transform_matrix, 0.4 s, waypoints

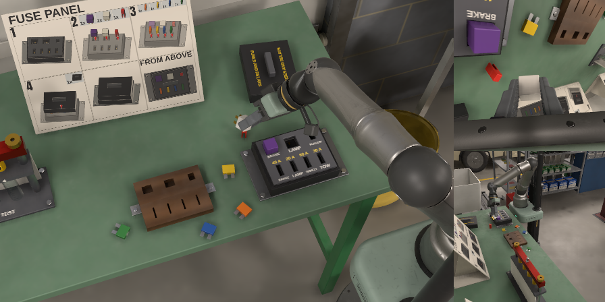R 426 364 929, 18 63 -76, -35 76 54, 27. Camera -322 696 2161, 48 -18 -86, -32 -95 2
matrix: -0.917 -0.355 0.185 0.426 -0.169 0.761 0.626 0.364 -0.363 0.543 -0.757 0.929; gripper: 0.027

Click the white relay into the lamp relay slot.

matrix: -0.894 0.437 0.100 0.409 0.370 0.594 0.715 0.322 0.253 0.676 -0.692 0.933; gripper: 0.017
